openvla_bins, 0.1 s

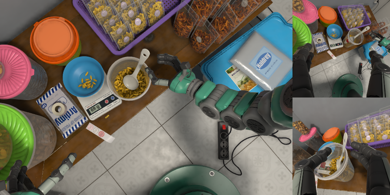R 31 -108 844, -74 -50 44, 66 -63 40, 44, tips 0 -31 145, 12 30 147, -12 29 147. L -246 160 608, 9 -57 82, 94 -23 -26, 126, tips 0 75 145, 12 -74 147, -12 -74 147. Camera 1117, 0 -10 -99

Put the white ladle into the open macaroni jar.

138 134 118 128 128 128 156 128 124 128 128 133 128 128 132 128 128 128 128 128 128 128 255 128 128 128 128 128 128 128 128 128
